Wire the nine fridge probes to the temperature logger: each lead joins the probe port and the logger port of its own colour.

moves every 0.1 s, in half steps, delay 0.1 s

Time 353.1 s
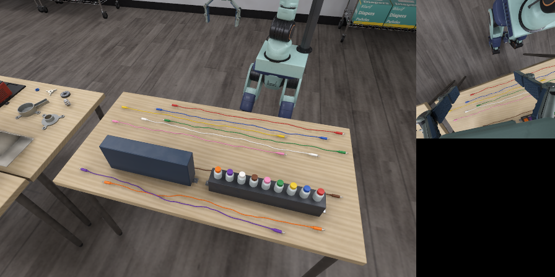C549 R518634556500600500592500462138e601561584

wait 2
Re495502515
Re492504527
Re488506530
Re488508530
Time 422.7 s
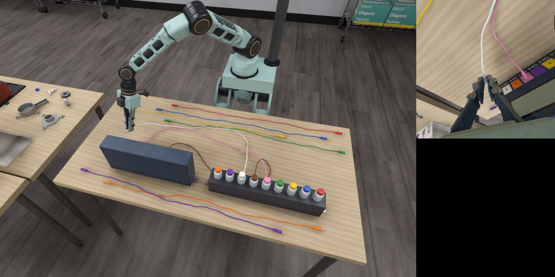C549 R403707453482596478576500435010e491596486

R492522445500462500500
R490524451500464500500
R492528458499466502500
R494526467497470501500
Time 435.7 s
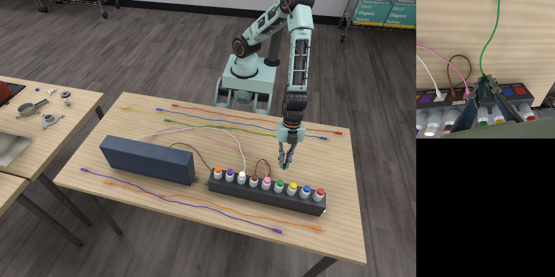C549 R575710396498596472600499491010e580584481

R486530466500522500500e524542472
R494518479500514500500e514526483
R497508491e506510494
hold
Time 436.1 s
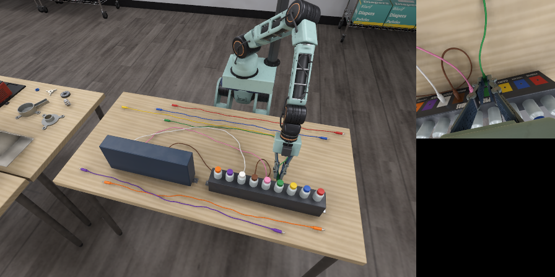C549 R570716388493596474596500473010e585593474

hold
R502500501
hold
hold
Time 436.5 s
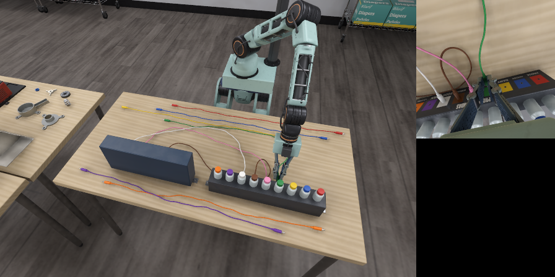C549 R570716388492596473596500473010e585593474

hold
R497500491498500499500
R495498482498502499500
R495498482
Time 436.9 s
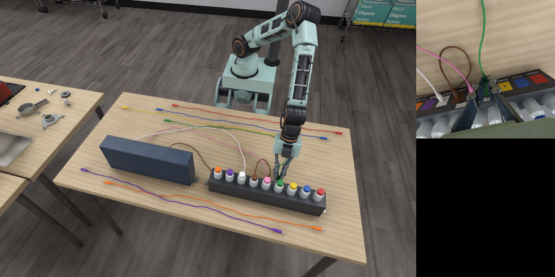C549 R570716387492596473596500473010e585593473

R498500487
R497502491
R497500491
hold
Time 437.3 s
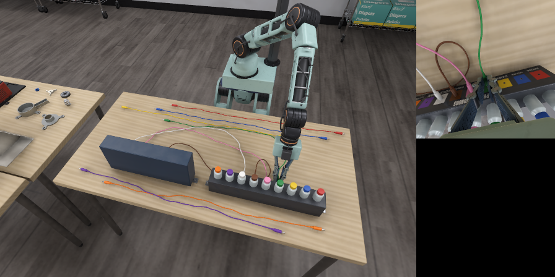C549 R569716384492596473596500472010e585595472

hold
R499498496497500501500
hold
hold
R497498489
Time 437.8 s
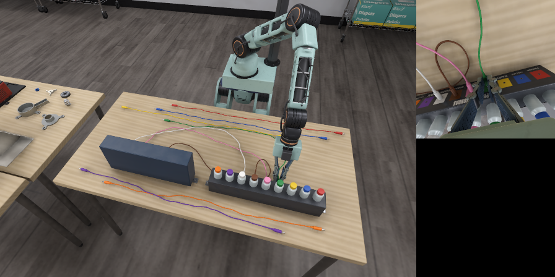C549 R569716384492596473596500472010e585595471

R494500479
R492500472
R493498470
R492500472
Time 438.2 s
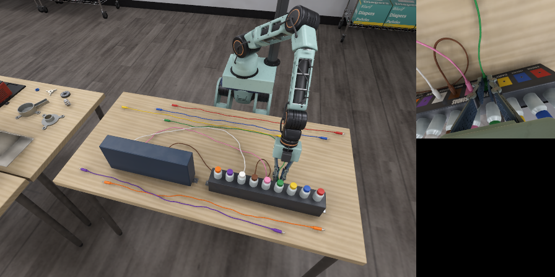C549 R569716382492596474596500472010e585597470

hold
R497500489
R501500498
R501498503
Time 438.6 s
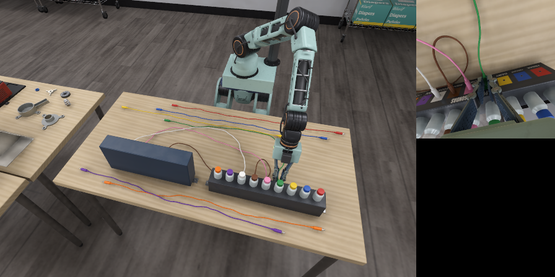C549 R568716381492596474596500472010e584597469

R501498503
hold
hold
hold
R501498503500500500511
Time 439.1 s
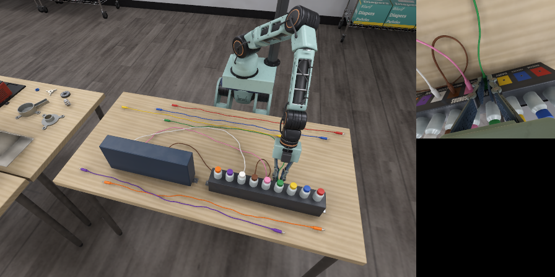C549 R568716381492596472596500472010e584596470

hold
hold
hold
R501490504500502500500
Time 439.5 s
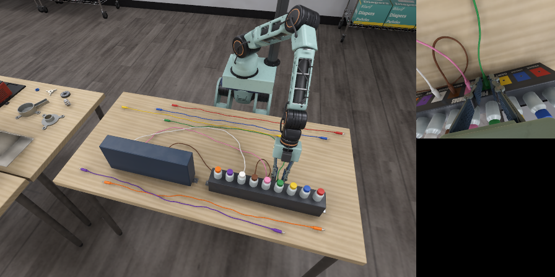C549 R569716382492596472596500472022e585596471

R502472513500504500500
R488458530500512500500
R465456552500520500500
R442468565500526500500
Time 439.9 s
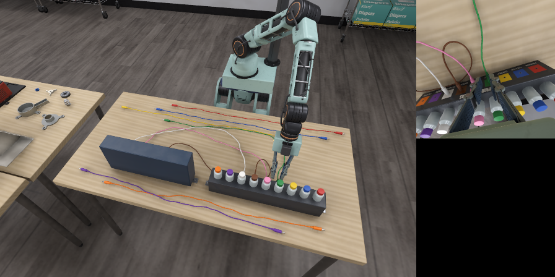C549 R567709387490596473594500466021e585592475

R421486570500530500500
R411500568502530501500
R411504568502530501500e488480517
R411502570501530503500e488482517
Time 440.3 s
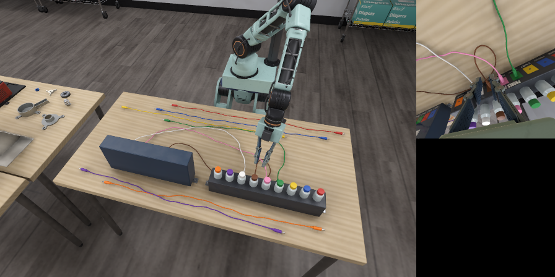C549 R550707402485596475584499446022e582583482

R411502568499530502500e483482514
R409504568500530500500e479484508
R409504570502530501500e477486505
R410502572502530501500
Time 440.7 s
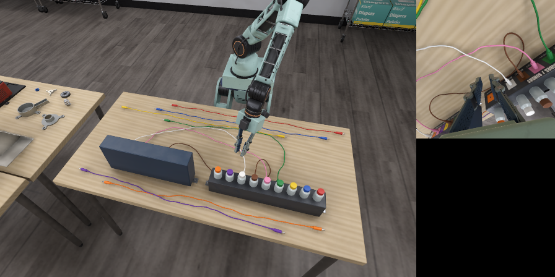C549 R530707417480596479570499429022e577579485

R413502569501530503500
R411504568501532503500
R411504568500530500500
R409502570500530500500
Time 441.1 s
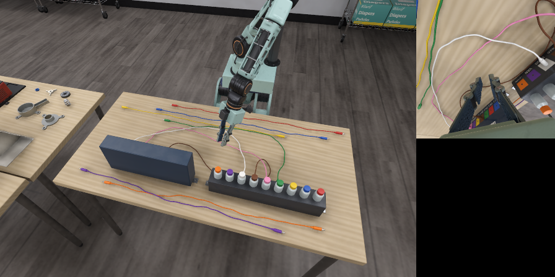C549 R511708432475595484552500414021e571576486

R409502570501530503500
R413502571501530503500
R411504570502530501500
R409504570500532500500
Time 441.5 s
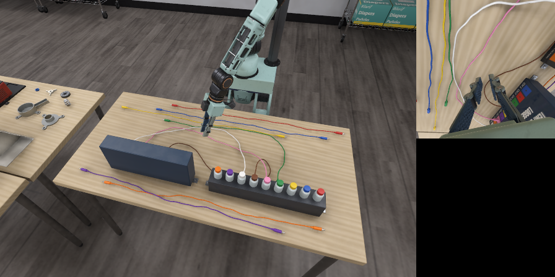C549 R491708448472595490531500405022e560574485

R411504568499530502500
R413502571501530503500
R413502571502530501500e454514479
R411502570501530503500
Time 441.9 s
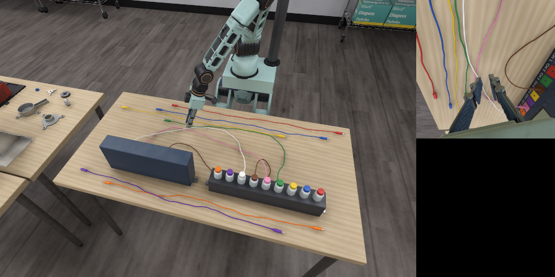C549 R472709463470595497509500400021e548575482

R410502572501530503500
R416504568500530500500
R423502559500532500500
R436502551501528503500
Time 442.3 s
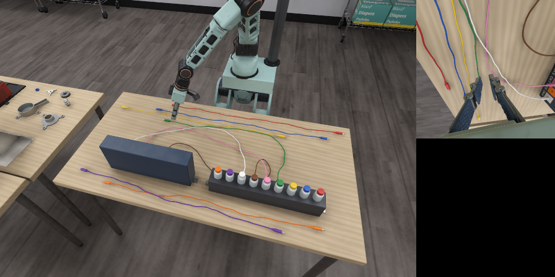C549 R453710478470595504486500401022e535578479

R453502537501518503500
R471500524499512502500
R489500509
R497500501
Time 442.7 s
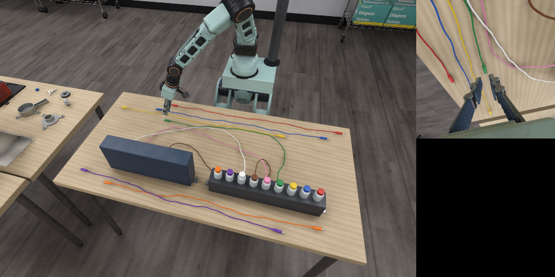C549 R444710486471595508473500404021e528582476

hold
hold
hold
R501536498
R499570496500502500500
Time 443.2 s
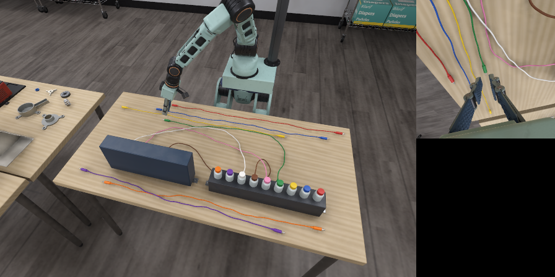C549 R444711485470595508473499404021e528582476

R498568499
R500544500
R502526501500500500500
R500518500
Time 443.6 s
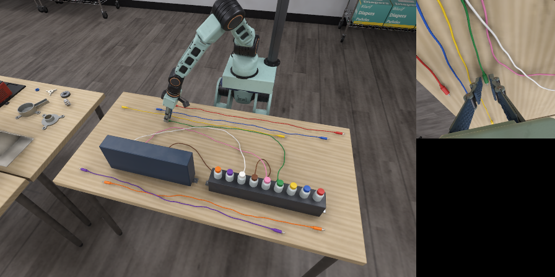C549 R444724485470595509472500404022e519587474

R501510498
hold
hold
hold
hold
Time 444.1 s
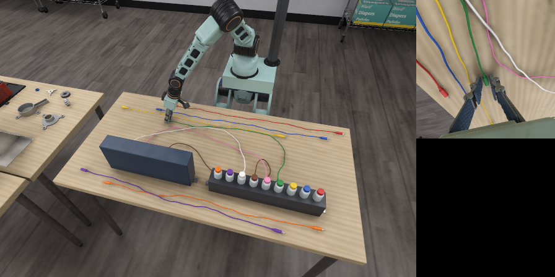C549 R444725485470595509472500404021e517588473

R500502500500500500490
R500502500500500500490
R500502500500500500480
hold
hold
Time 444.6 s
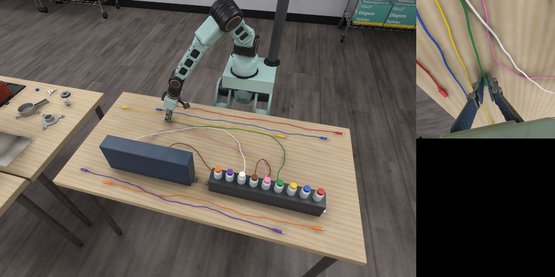C549 R444725485470595509472500404012e517588473

hold
R500494500500498500500
R500480500500494500500
R501464498500484500500
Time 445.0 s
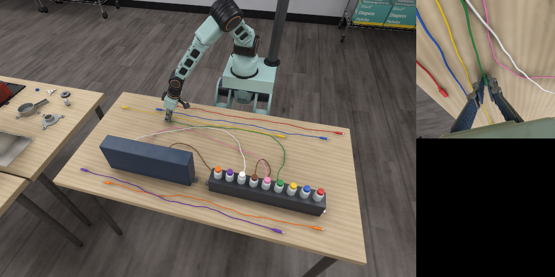C549 R444725485470595509472500404010e517588474

R501452496500474500500
R504444489501470498500
R507446477501466498500
R510456461500464500500
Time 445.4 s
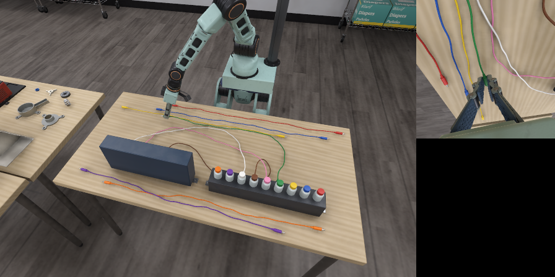C549 R444715484470595503489500401010e521580481

R513466452500464500500e523480520
R516476442501464498500
R519488439501464498500
R519494439500464500500
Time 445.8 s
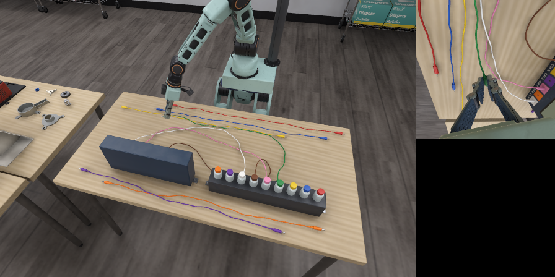C549 R447707474470595495517500401010e526575486

R520498437500464500500
R520500435498464499500
R520500437498464499500
R519498439500464500500
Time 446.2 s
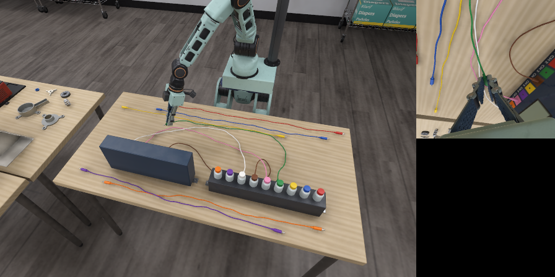C549 R452707460473595488543501410010e526574487

R520498437501464498500
R520502437499464497500
R519502439498464499500
R518504436500464500500
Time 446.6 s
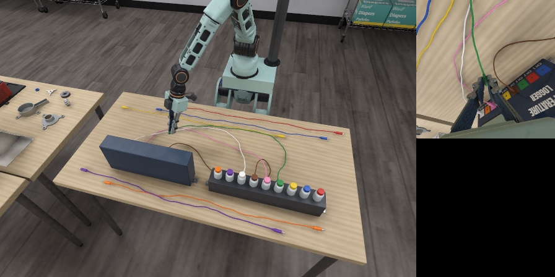C549 R456706446478596481566500424010e524575487

R515510438500464500500
R511516438500464500500
R506520441501464498500
R501524444501464498500
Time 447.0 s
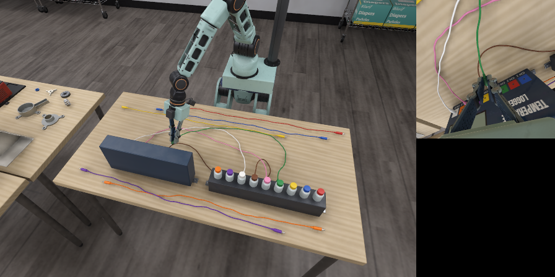C549 R459709433484596476584501445010e520578484

R497530451498466499500
R495528463497472501500
R495522475498480499500
R496512486500488500500e488514490
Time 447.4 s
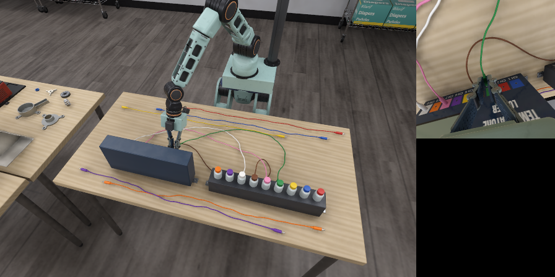C549 R459714422491596474595500468010e513585480

R498506493e498506493
Re501502498
hold
hold
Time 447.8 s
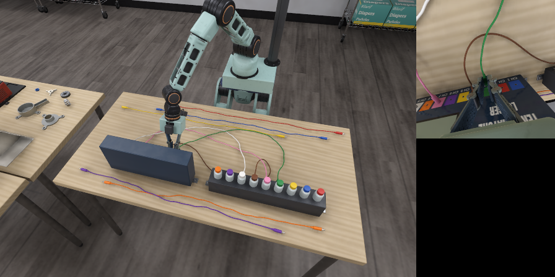C549 R458716420492596473596500473010e511587479

hold
R498498493
R496498486
R494500486
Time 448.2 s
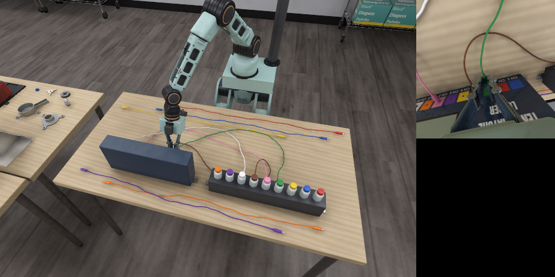C549 R458716419492596473596500473010e511587479

R495500488
R497500491498500499500
R499500491
R498500493
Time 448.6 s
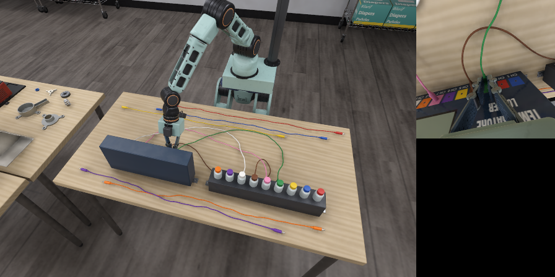C549 R457716417493596473596500473010e511588477

hold
hold
R497500491
R495498482
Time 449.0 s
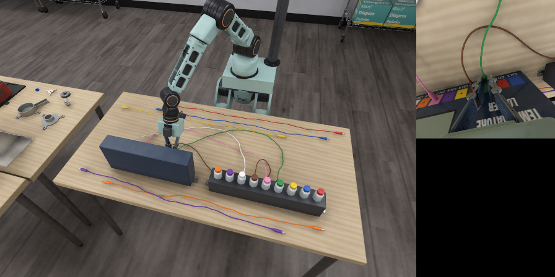C549 R457716416493596473596500473010e510589477

R493498475
R492500472
R493500475
R495498482
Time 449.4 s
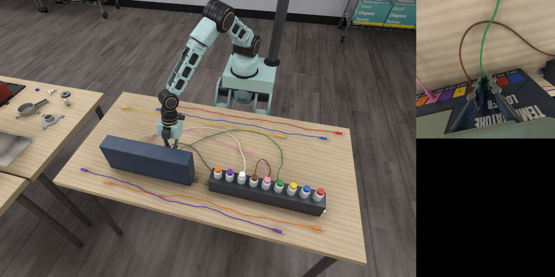C549 R456716414494596474596499473010e510591475

R497498491
R500498500
R501498503
R501498504
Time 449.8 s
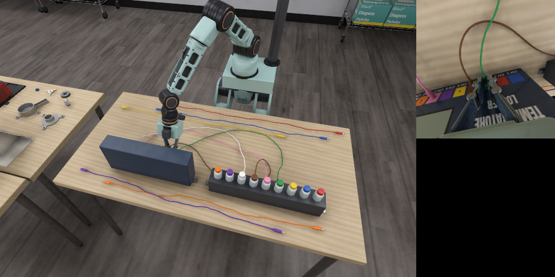C549 R456716414493596473596500473010e510590476

hold
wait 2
R501498504500500500511
hold
hold
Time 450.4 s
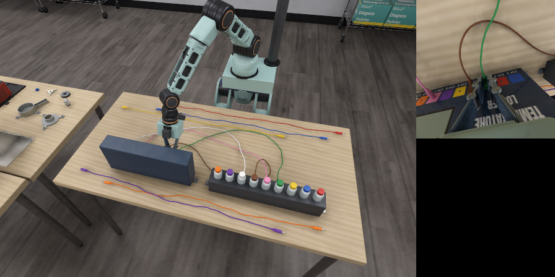C549 R456716414492596472596500473012e510590476

hold
R501490504500502500500
R502472513500506500500
R494458534500514500500
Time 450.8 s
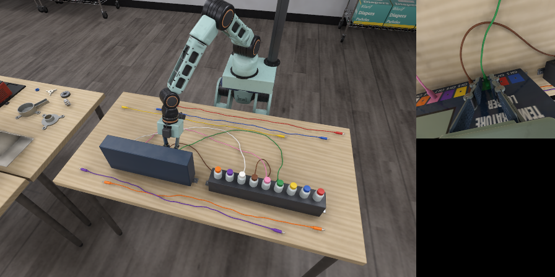C549 R456715415492596472596500472022e511589477

R473456559500526500500
R453468575500534500500
R437486585500538500500e498486518
R431500587500538500500
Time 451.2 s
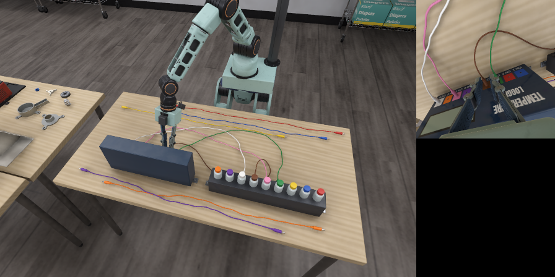C549 R451707426487596474590500456022e514582483

R426504588500538500500
R426504588502538501500
R428506588502540501500
R428504588500540500500
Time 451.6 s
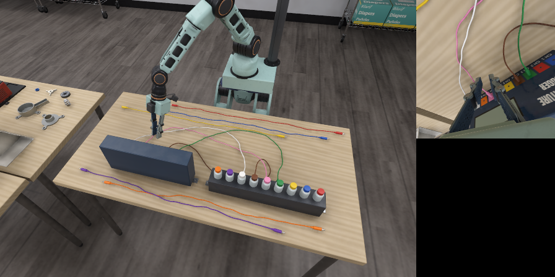C549 R436707445480596478573500432022e510582486

R429504587500538500500
R426504588499540502500
R429504585499540502500
R428504588502538501500
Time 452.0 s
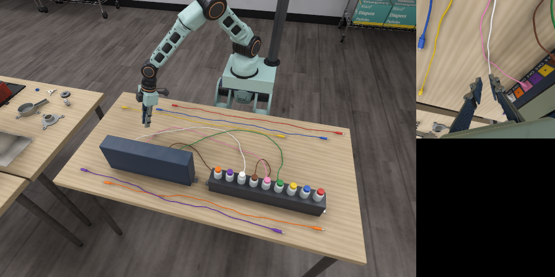C549 R420708465475596485550499413022e503584488

R426504588501538503500
R429504587501538503500e464532495
R430504589499540502500e461536496
R430504589500540500500
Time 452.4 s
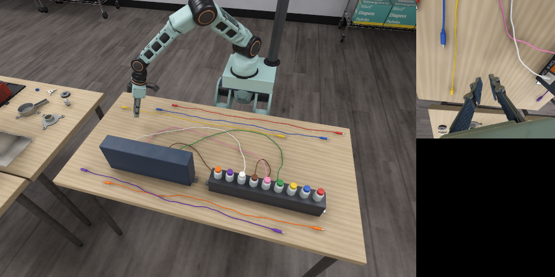C549 R404709484471595493522500403022e495590488

R428504588500538500500
R432504581501538503500
R439504575501540503500
R449502562501534503500
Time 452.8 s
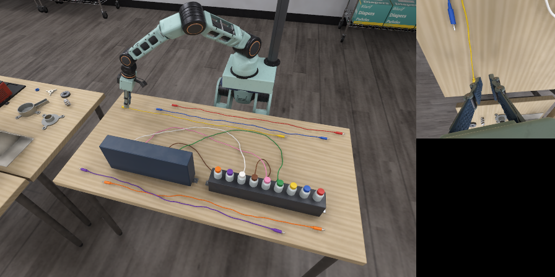C549 R388710503470595502492500400022e485600490

R462502549501524503500
R476500530499514502500
R490500512
hold
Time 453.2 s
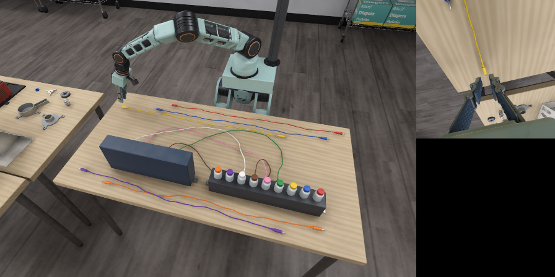C549 R380710514471595508473500404022e479607491

hold
hold
hold
R500536500500502500500
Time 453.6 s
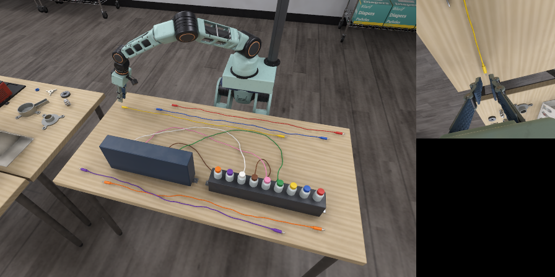C549 R379710514470595508473500404022e479607492

R498570499500504500500
R498570499
R500546500
R501526498
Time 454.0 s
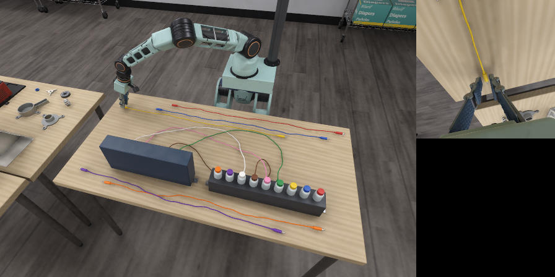C549 R379722514471595509471500404022e476613491

R500520500
R500510500
hold
hold
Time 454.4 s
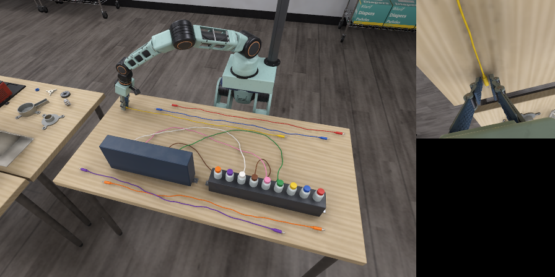C549 R379725514470595509471500404021e475615491

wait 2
R500504500500500500490
R500504500500500500490
R500504500500500500490
R500502500500500500487
hold
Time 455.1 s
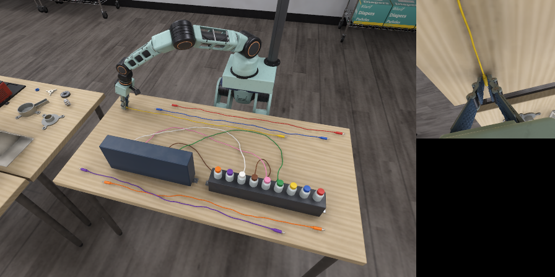C549 R379725514470595509471500404012e475615491

hold
hold
hold
R501490498500498500500
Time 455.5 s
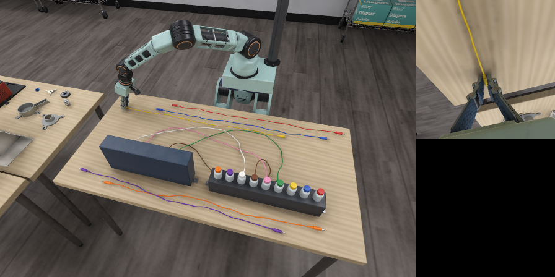C549 R379725514470595509471500404010e475615491

R501470498500492500500
R504446495500484500500e515464507
R510430488501476498500e522452509
R522432469501470498500e531442508
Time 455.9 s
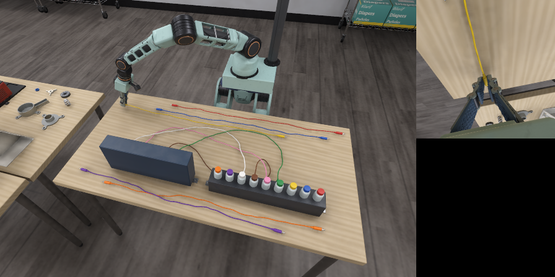C549 R380717513469595506480500402010e477610492

R542446448501466498500e542440501
R553466431500464500500e546444494
R559482426501464498500e544454493
R560494424501464498500e539462496
